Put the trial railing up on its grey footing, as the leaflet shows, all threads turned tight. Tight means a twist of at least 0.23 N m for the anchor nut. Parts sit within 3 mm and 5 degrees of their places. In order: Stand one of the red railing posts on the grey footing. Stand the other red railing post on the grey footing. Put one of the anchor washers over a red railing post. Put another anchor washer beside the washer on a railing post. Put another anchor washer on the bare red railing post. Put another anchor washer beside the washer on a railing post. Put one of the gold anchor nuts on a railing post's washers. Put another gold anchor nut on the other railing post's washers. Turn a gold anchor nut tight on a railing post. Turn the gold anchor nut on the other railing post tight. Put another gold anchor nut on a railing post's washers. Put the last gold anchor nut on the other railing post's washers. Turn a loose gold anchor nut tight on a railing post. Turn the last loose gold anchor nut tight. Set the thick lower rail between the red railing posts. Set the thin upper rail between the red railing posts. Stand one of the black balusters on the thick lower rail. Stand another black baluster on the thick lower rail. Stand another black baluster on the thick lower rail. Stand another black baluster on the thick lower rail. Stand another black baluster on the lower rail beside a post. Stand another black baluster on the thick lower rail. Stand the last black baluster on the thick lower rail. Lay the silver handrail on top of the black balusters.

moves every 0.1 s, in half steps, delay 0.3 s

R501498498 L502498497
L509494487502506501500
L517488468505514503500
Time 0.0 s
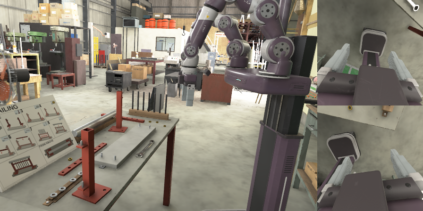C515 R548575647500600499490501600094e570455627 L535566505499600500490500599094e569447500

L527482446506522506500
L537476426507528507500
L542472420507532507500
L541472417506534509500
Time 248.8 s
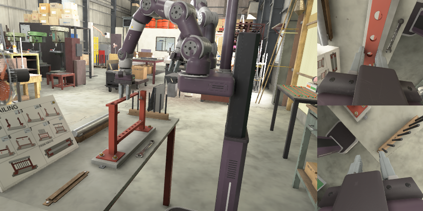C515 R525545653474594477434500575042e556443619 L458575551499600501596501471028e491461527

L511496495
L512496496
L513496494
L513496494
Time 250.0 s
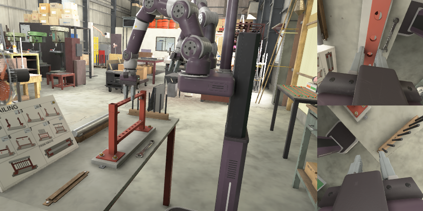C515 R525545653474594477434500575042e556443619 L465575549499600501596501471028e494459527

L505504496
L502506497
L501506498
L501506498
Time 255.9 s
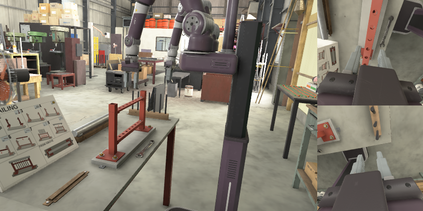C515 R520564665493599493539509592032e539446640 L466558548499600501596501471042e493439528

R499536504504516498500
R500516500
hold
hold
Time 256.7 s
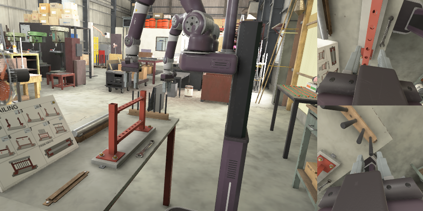C515 R518584670500600500573500568032e532464646 L466558548499600501596501471042e493439528

R506534499
R504532498
R502528497
R502518497
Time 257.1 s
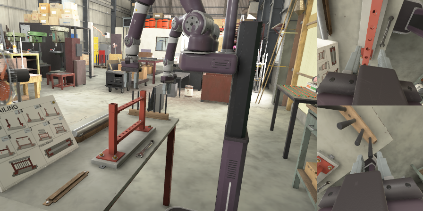C515 R519589670500600500573500568032e532467646 L466558548499600501596501471042e493439528

R502508497
hold
hold
R501498498500500500468
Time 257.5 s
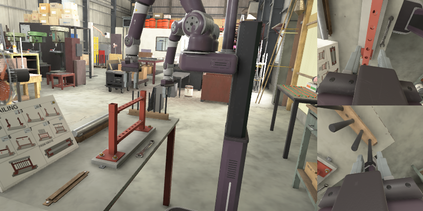C515 R519595670500600500573500568032e531473648 L466558548499600501596501471042e493439528

hold
hold
hold
hold
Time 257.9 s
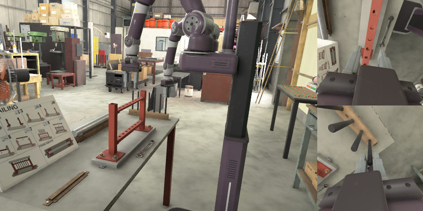C515 R519595670500600500573500568011e531473648 L466558548499600501596501471042e493439528

hold
L502490475503496502500
L503478449506490502500
L503466420509486501500
L503460401511484502500
L505458395512482501500
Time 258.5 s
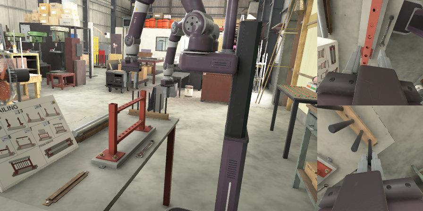C515 R519595670500600499573500568011e531473648 L466557545498600502596502473042e493438527

L505456392512480501500
L503458394510480499500
L503458394510480499500
L503458394510482499500
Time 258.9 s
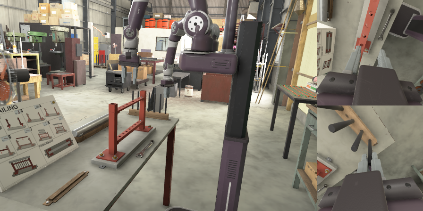C515 R519595670500600500573500568011e531473648 L467549526497599510599505485042e496429510

L503458394511482498500
L503458394511480498500
L502456393509482497500
L503456394509482497500
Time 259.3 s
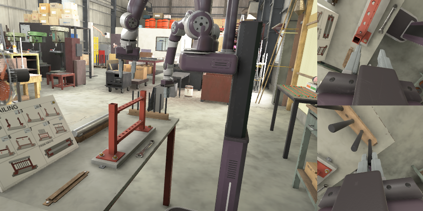C515 R519595670500600500573500568011e531473648 L467539500494598520600506502042e505423493

L504460397509482497500
L505464407509484497500
L503470423508488496500
L502478443505492496500
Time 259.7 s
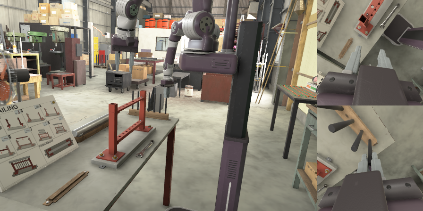C515 R519595670500600500573500568011e531473648 L467529477492596528599504517042e511420481

R501492498 L501484462504494498500
R501470498 L502492482
R501446496
R494428479500496500500
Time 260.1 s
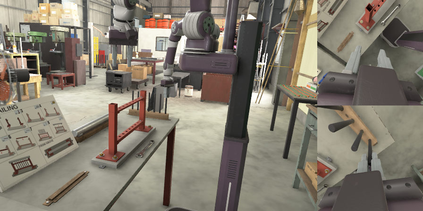C515 R519595670500600500573500568011e531473648 L467523463491594533597501524042e512420473

R488418456500492500500 L503498495
R478424428497490501500
R470434408497486501500 L501500496
R469440400497484501500
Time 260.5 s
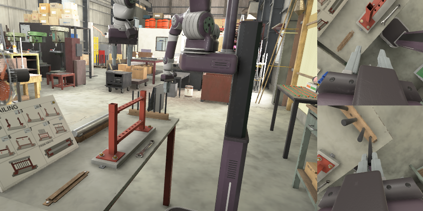C515 R518582667500600501571499570011e531463645 L468522462491594533597500526042e512420472

R470442401499484502500
R470442401500484500500
R470440401498484499500
R470440401497484501500
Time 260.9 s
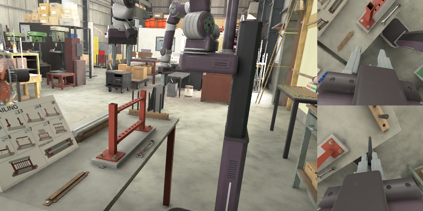C515 R512570650500600501565499576011e527447632 L467523461491594533597500526042e512420472

R470442398497484501500
R470442398499484502500
R470440401499484502500
R470440401497484501500
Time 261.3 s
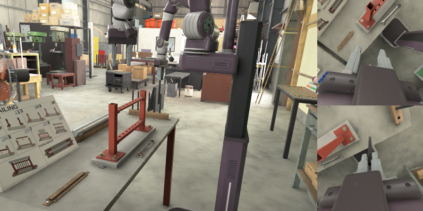C515 R505557628500600502555499583011e524434614 L467523461491594533597500526042e512420472

R470442401497482501500
R469444402497484501500
R465442402497484501500
R456446403499484502500
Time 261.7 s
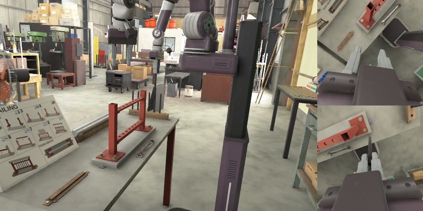C515 R498543603499600502543498590011e527424597 L467523461491594533597500526042e512420472

R446456411499486502500
R436478438497490501500
R432500469
R447516489
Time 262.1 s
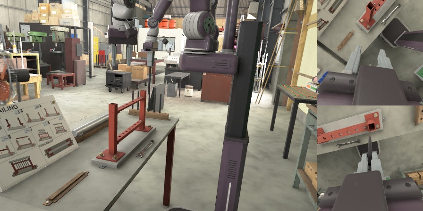C515 R489531582499600503532498595011e530418584 L467523461491594533597500526042e512420472

R471520497
R490512501
R500500500
hold
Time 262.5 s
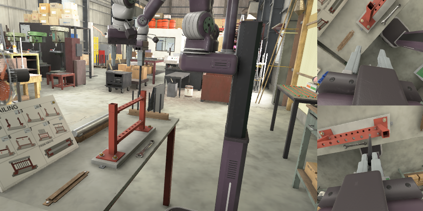C515 R476532575500600501529499596011e523422580 L467523461491594533597500526042e512420472

hold
hold
hold
R502498504 L502498504
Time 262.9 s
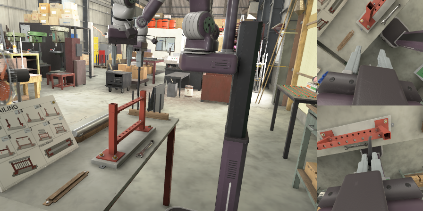C515 R476533575499600501529499596011e521424579 L468523461491594533597500526042e512420472

R503498507 L503498507
hold
R503498502 L505496503
hold
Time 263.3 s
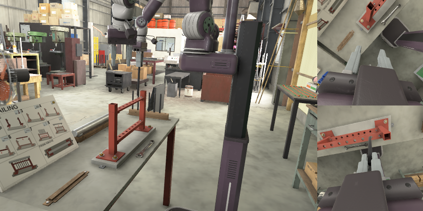C515 R475533575499600501529499596011e521424579 L467523461491594533597500526042e512420472

hold
R505506503499500497500
R507514507498500496500
R507516507
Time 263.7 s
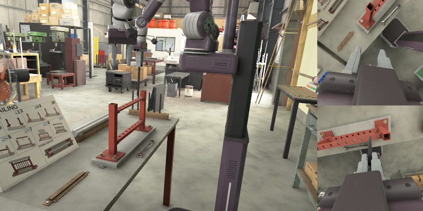C515 R475533576499600501529499596011e521424580 L467523461491594533597500526042e512420472

R506514506498500499500
R507512504 L503498502
R505512503
R504516501
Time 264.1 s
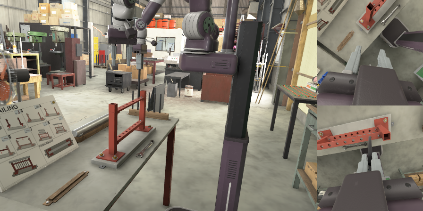C515 R476536576501600500529499596011e519425580 L467523461491594533597500526042e512420472

R504528501
R504550501
R503568502
R504578501
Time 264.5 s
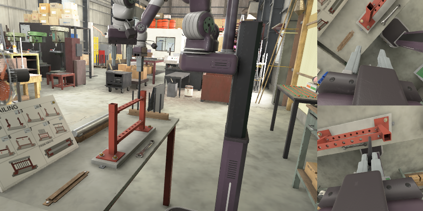C515 R476541577501600500529500596011e517428580 L467523461491594533597500526042e512420472

R504580501
R506576502
R506570502
R504554501
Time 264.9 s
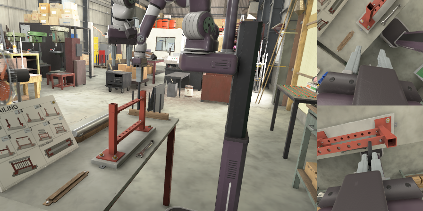C515 R476556576502600500529500596011e510437580 L467523461491594533597500526042e512420472

R504534501
R504516501
hold
hold
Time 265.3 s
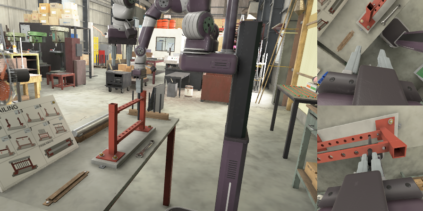C515 R476571576502600500529500596011e503449579 L467523461491594533597500526042e512420472

hold
hold
hold
R506496502
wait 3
R504502501
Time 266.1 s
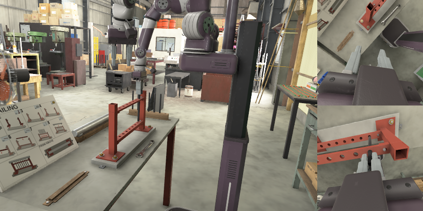C515 R476572576501600500529500596011e502451579 L467523461491594533597500526042e512420472

R504506501
R504508501498500499500
R503508499
R504508501
R504508501
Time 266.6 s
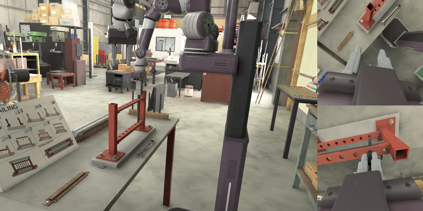C515 R476573576501600500529500596011e502452579 L467523461491594533597500526042e512420472

R504508501
R504508501
R504508501
R504506501
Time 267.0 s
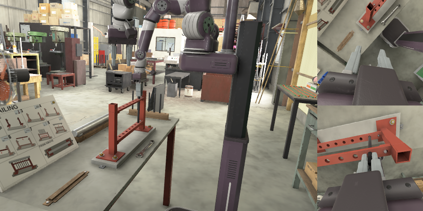C515 R476575576501600500529500596011e501453579 L467523461491594533597500526042e512420472

R504506501
R504506501
R503498502500500500500
hold
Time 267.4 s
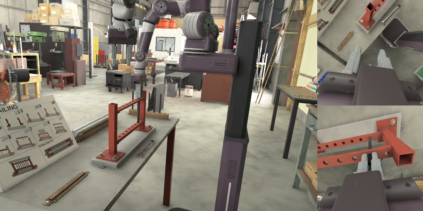C515 R476577576501600499529500596011e500455579 L467523461491594533597500526042e512420472

hold
hold
hold
hold
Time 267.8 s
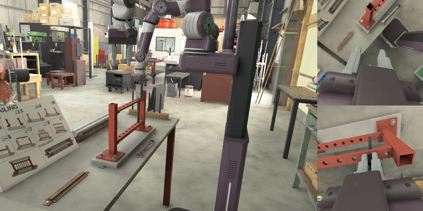C515 R476577576501600500529500596011e500456579 L467523461491594533597500526042e512420472

R504498501498500499513
hold
hold
hold
hold
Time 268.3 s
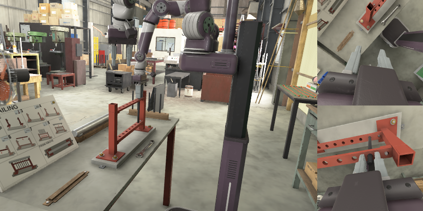C515 R476577576501600499529501596024e500456579 L467523461491594533597500526042e512420472

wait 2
R502494501
R502468501
R503440509500502500508
R515434549500508500500
R531440590501512498500
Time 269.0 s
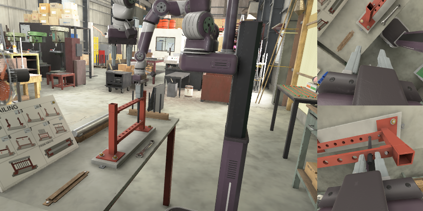C515 R476576576502600499529501596024e500455579 L467523461491594533597500526042e512420472

R536454611501516498500
R539466622503518499500
R539478625503520499500
R540486623503520499500
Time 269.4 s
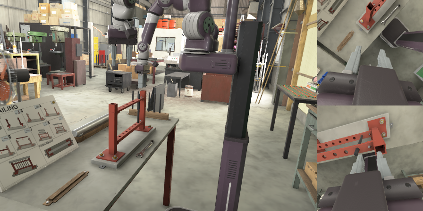C515 R480563589501600499536501593032e506443586 L467523461491594534597500526042e512420472

R542490624503518499500
R542496624503518499500
R544504625503520499500
R543510627503520499500
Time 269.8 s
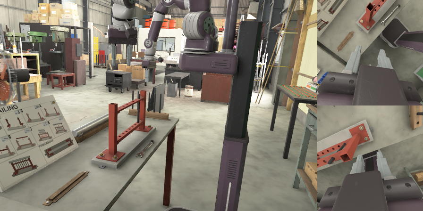C515 R489559616501600499549501587032e513438604 L467523462491594533597500526042e512420472

R541522622503518499500
R541536619504518501500
R539554610504518501500
R536566601503516499500
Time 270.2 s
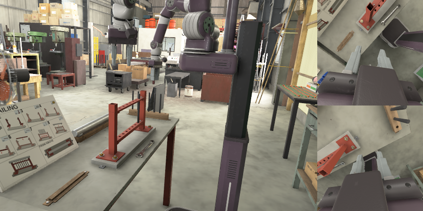C515 R497560643501600498561501579032e520441621 L467523462491594533597500526042e512420472

R531572583503512499500
R524570564504510501500
R515558539504506501500
R508540517
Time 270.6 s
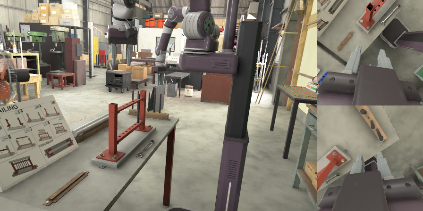C515 R505573666500600498570501571032e525454638 L467523462491594533597500526042e512420472

R504518505503502499500
hold
R503498499502500501500
hold
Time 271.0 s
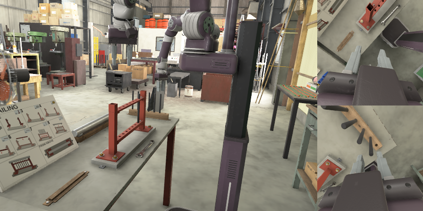C515 R507584673501600499573500569032e526467645 L467522462491594533597500526042e512420472

hold
hold
R501498498
R499498497
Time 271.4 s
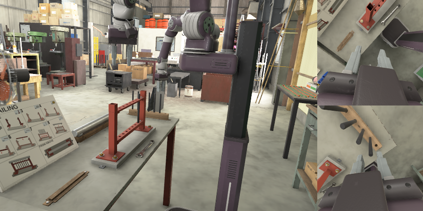C515 R507584673500600500573500568032e526467645 L467523462491594533597500526042e512420472

R499498497
hold
R501498498
hold
hold
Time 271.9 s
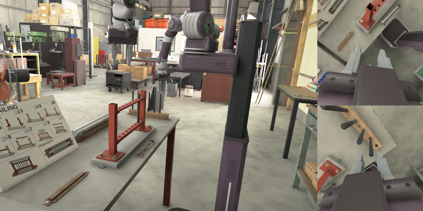C515 R507585673500600500573500569032e526467645 L467523462491594533597500526042e512420472

R506514499
R508528498
R508534498
R506532499
R504528498499500502500
R503520499
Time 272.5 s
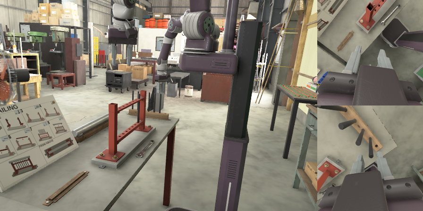C515 R507587673500600500573500568032e526470645 L467523462491594533597500526042e512420472

R503510499
hold
hold
R501498498500500500468
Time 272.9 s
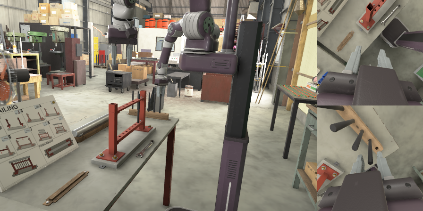C515 R508594673500600499573501568032e526476646 L467522462491594533597500526042e512420472

hold
R501498498
hold
hold
